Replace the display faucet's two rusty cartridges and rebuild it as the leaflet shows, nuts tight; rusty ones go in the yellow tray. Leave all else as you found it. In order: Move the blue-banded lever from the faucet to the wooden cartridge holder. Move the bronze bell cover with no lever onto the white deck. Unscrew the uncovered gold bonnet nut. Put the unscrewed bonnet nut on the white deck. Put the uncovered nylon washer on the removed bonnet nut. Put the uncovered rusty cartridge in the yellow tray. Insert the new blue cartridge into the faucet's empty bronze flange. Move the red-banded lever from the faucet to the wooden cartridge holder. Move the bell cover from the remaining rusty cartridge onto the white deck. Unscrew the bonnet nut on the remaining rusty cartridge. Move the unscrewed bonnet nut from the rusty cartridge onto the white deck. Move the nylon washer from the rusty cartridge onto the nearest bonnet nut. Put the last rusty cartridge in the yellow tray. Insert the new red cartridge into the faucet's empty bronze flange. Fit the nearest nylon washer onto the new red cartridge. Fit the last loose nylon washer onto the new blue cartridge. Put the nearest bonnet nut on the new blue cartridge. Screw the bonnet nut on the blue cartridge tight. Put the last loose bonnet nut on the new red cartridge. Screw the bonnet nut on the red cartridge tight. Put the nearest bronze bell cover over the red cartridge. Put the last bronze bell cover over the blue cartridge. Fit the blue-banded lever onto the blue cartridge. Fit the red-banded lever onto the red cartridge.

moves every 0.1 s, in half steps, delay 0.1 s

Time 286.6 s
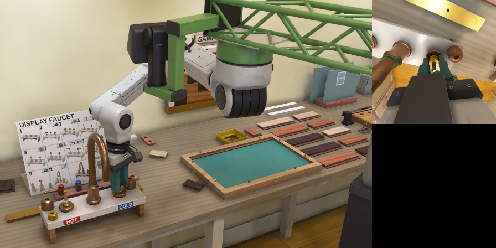C524 R457692559500600500562499578026e503603621

R500500500499606502500
R500500500500608500500
R500500500499608502500
R500500500499600502510
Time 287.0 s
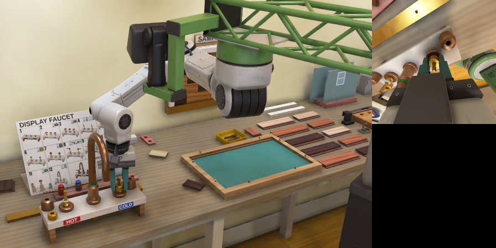C524 R457692559500600500599500512026e504606621

R500500500500566500509
R502500501500522500500
R502498501499464502500e505498503
R502498501500418500500
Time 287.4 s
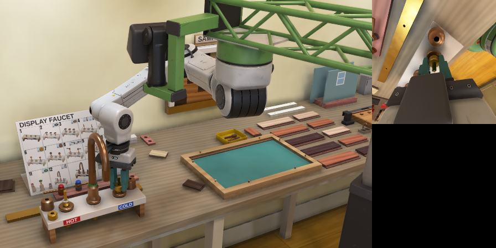C524 R457692559500600500597500477029e505609622

R500500500500396500500
R498500499500392500500
R500500500500394500500
R501498498500394500500
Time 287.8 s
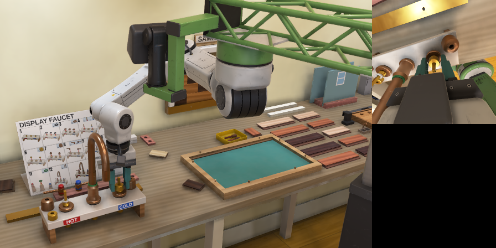C524 R457692560500600500587500549035e504605621

R500498500500394500500
R500500500500394500500
R500500500500394500500e496488498
R500498500500392500500
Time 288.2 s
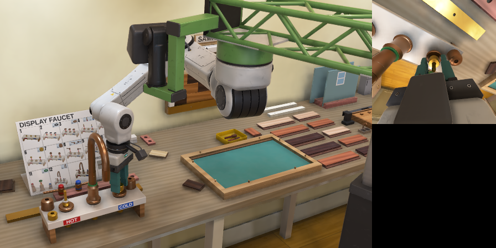C524 R457693560500600500529500596035e502601621

R500498500500392500500
R501500498500400500465
R500500500500434500500
R500500500500478500500
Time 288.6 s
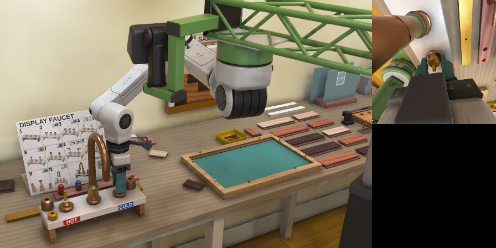C524 R457692559500600500463500593035e501598620

R500500500500536500500
R500500500500582500500
R500498500500604500500
R500498500500606500500e510518507
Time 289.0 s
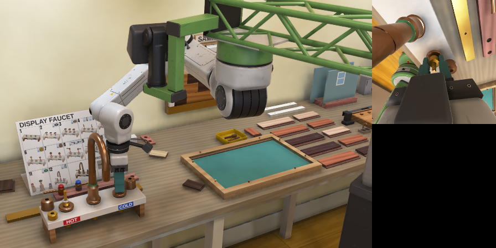C524 R457692560500600500489500599026e502599620

R500498500500606500500
R500498500500608500500
R500498500500608500500
R500498500500606500500
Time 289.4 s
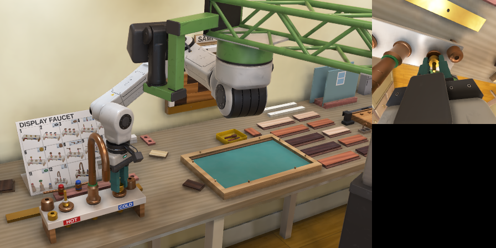C524 R457693559500600500554500584026e503603621

R500498500500606500500
R500498500500608500500
R500498500500608500500
R500498500500600500510
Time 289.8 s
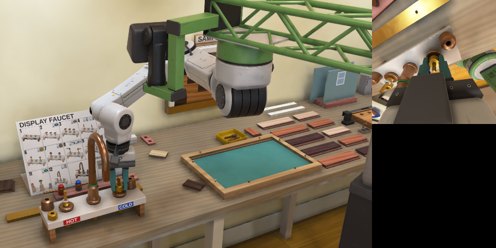C524 R457693559500600500599500512026e504606621

R500498500500566500500
R500498500500520500500
R500498500500464500500e500500500
R502498501500420500500
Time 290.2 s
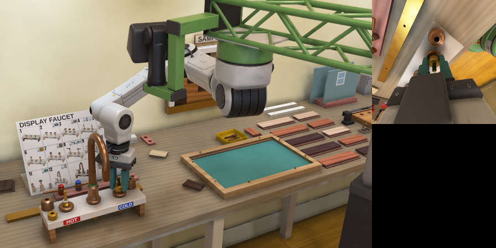C524 R457692560500600500598500478033e505609622

R503500499500398500500
R501500498500392500500
R500500500500392500500
R500498500500394500500
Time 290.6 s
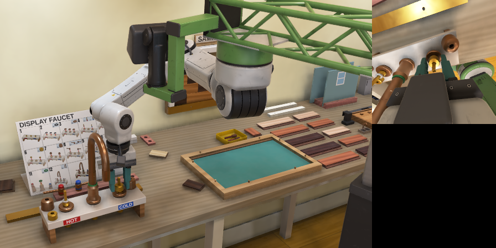C524 R457693560500600500587500549036e504605621

R500498500500394500500
R500500500500392500500
R500500500500392500500
R501498498500394500500e496488498
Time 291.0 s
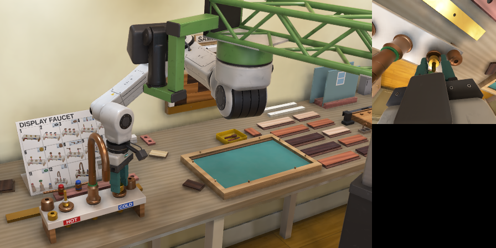C524 R457692560500600500528500596036e503601621

R501500498500394500500
R500500500500400500464
R500500500500434500500
R500498500502472501500
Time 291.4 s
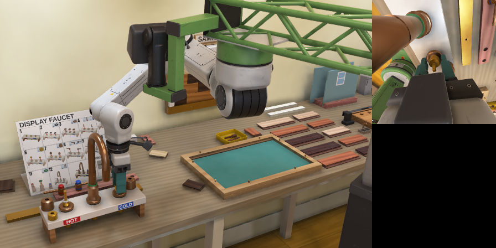C524 R457692559500600499458500591036e502598620

hold
hold
hold
hold
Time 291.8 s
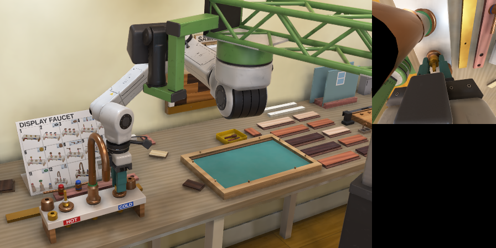C524 R457692559500600500452500588026e501598620

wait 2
R502500501498542499500
R502500501498586499500
R502500501498606499500
R500500500498606499500
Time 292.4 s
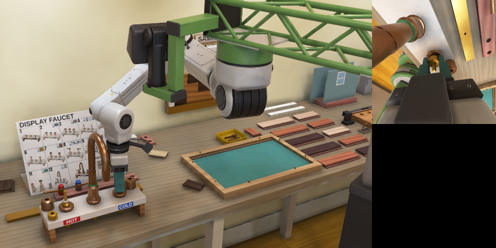C524 R457692560500600500480500598026e501599620

R500500500498606499500e509524504
R500500500498608499500
R500500500498608499500
R500500500497606501500
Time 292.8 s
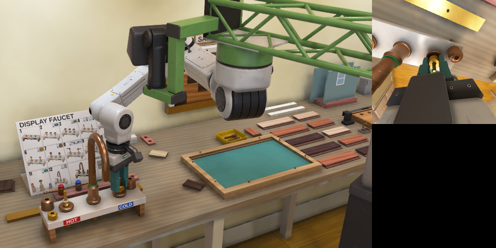C524 R457692560500600501562499578026e503602621

R500500500497606501500
R500500500497606501500
R500498500499608502500e516528508
R500498500499600502510
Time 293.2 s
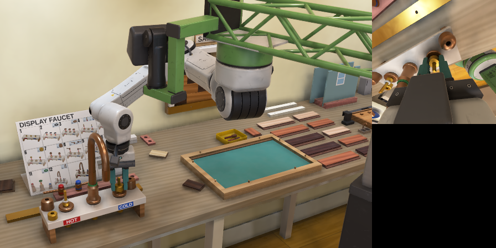C524 R457692560501600501599499513026e504606621

R500498500499566502509
R500498500499522502500
R500498500499464502500
R501500498499418502500
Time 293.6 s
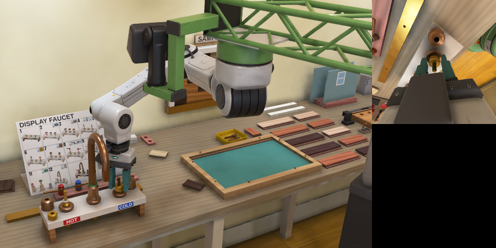C524 R457692560501600500597500474036e506609622

R501500498500396500500
R500500500500394500500
R500500500500394500500
R500498500500394500500
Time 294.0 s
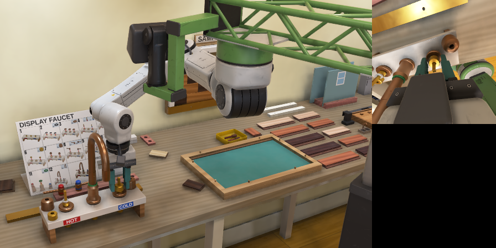C524 R457693560500600500592500540035e504605621

R500498500500392500500
R500500500500392500500
R500500500500394500500e496488498
R500498500500394500500
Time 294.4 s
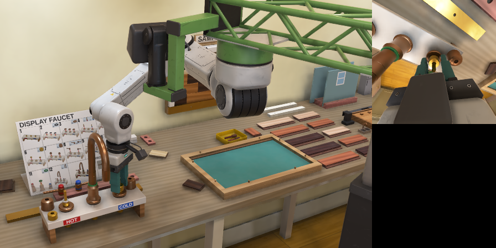C524 R457693560500600500528500596035e502601621

R503498499500394500500
R501500498500400500465
R500500500500434500500
R500500500500478500500
